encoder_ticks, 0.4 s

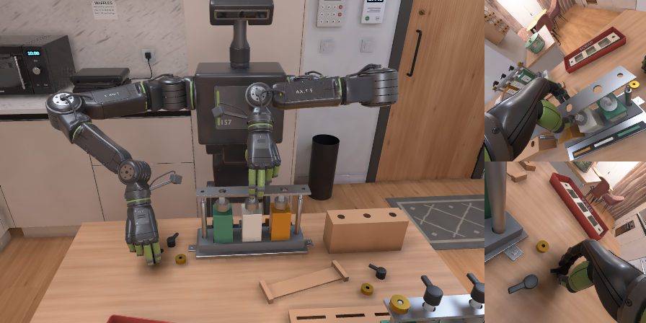R joints 92 64 -115 119 -134 45 -120, 461 -242 18, -1 0 -100, 97 25 -1, 15, tips 15 30 124, 24 59 125, 6 59 125, -10 43 56, -22 41 51. L joints 109 24 -95 120 69 -88 99, 429 21 199, 1 -1 -100, -100 -2 -1, 33, tips 15 -24 124, 24 -72 125, 6 -72 125, -10 -42 56, -22 -42 51. Torso joints 466. Base. Camera 1160 -41 664, -88 4 -47, 4 100 0
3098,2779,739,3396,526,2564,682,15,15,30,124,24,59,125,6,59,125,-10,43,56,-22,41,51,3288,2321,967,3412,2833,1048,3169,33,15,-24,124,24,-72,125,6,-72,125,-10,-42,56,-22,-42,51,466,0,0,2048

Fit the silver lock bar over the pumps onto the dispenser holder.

3096,2779,738,3395,525,2563,683,0,17,49,118,22,49,121,5,50,121,-10,42,56,-21,41,51,3289,2318,970,3426,2836,1039,3184,18,17,-44,118,23,-62,123,6,-61,122,-11,-43,56,-21,-42,51,466,0,0,2048
